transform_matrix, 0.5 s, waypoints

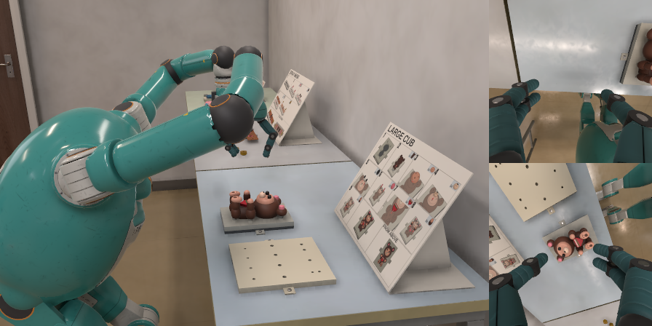R 443 -6 219, 1 1 -100, -95 32 0, 66, tips 0 -43 142, 12 41 143, -12 41 142. L 386 293 194, 0 0 -100, 9 -100 0, 94, tips 0 56 146, 12 -55 147, -12 -55 147. Base. Camera 371 -1196 596, 4 95 -32, 100 -5 -2
right matrix: -0.320 -0.947 0.007 0.443 -0.947 0.320 0.007 -0.006 -0.009 -0.004 -1.000 0.219; gripper: 0.066; thumb: 0.000 -0.043 0.142; index: 0.012 0.041 0.143; middle: -0.012 0.041 0.142
left matrix: 0.996 0.092 0.005 0.386 0.092 -0.996 0.000 0.293 0.005 0.001 -1.000 0.194; gripper: 0.094; thumb: 0.000 0.056 0.146; index: 0.012 -0.055 0.147; middle: -0.012 -0.055 0.147
base: 0.000 0.000 0.000

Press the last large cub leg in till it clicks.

done
